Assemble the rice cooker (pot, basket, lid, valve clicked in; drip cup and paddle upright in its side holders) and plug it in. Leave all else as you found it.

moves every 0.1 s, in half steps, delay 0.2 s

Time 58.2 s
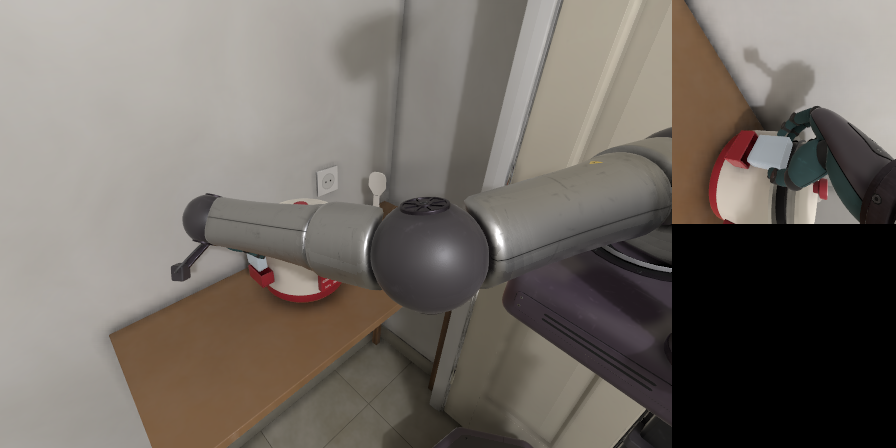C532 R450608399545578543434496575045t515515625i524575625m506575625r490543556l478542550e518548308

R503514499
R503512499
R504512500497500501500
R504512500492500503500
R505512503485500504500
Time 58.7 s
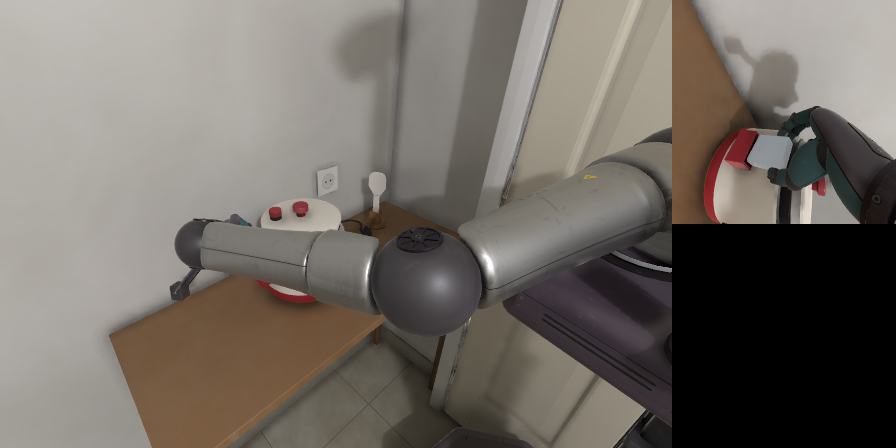C532 R450611399549572549435492576045t515515625i524575625m506575625r490543556l478542550e518553309

R505512507482500504500
R504518509482500504500
R504522509485500504500
R504524504489500504500
R503522504
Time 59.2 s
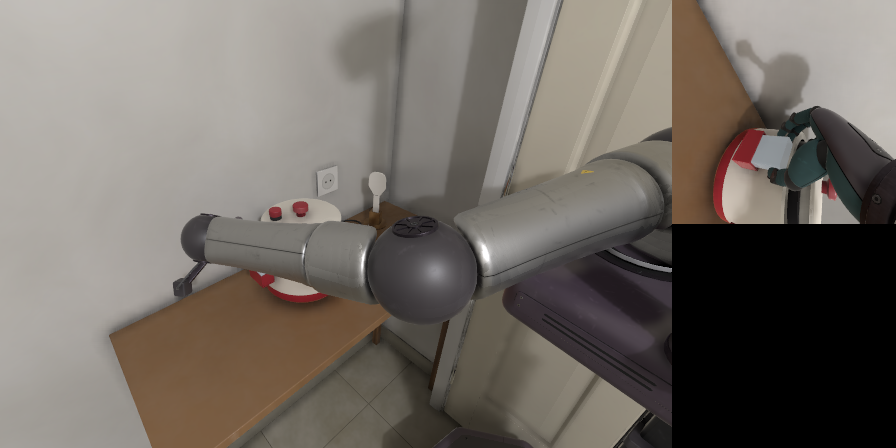C532 R450615400547577542435498576046t515515625i524575625m506575625r490543556l478542550e517550311

R504514502
R503508499497500501500
hold
hold
R503498499500500500500
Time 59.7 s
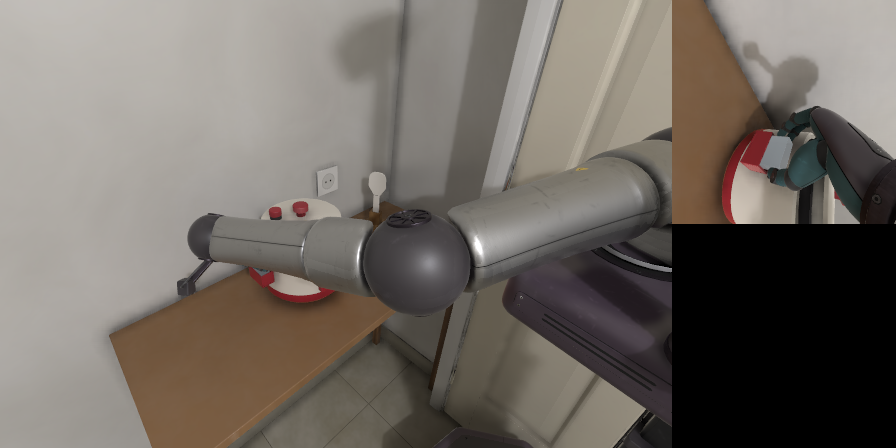C532 R450618400546580539435500576046t515515625i524575625m506575625r490543556l478542550e516550312

hold
Rt501510499i499495500m500496499
R503496499t500503500i500498500m500499500
R503492499t500499500i500501500m500501500
Rt500497500i500503500m500503500
R503490499t500495500i500505500m500505500
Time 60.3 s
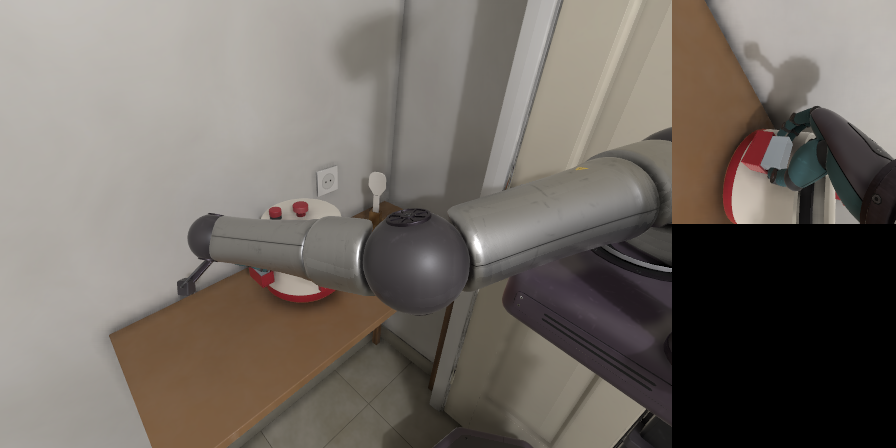C532 R450618400547580539435501576047t515514625i524576626m506576625r490543556l478542550e516550312

R497474492t500494500i500508500m500508500r500500503l500498504e499498497
R491448487t500497500i500506500m500506500r500499504l500499503
R493412483500506504500m500503500r500498507l501498506
R504384488500514509500t500506500i499494500m500493500r500498508l501498507
R525368504499526515500t500512500i499489500m500488500
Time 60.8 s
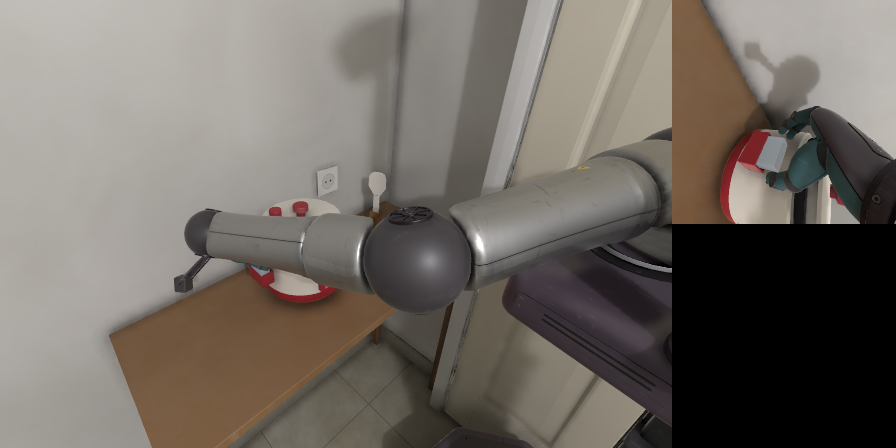C532 R449614399547580539435501576061t515508625i524584626m506584625r490542559l478541553e516547311

R546366521499534520500i500488500m500488500
R567378545500540522500t500511500i500494500m500495500e507434490
R584396564499542524500t500503500i500495500m500496500e503450499
R597424584499542524500t500504500e499462511
R603448598500540522500t501503499i500496499m500497499r500500499l500501499
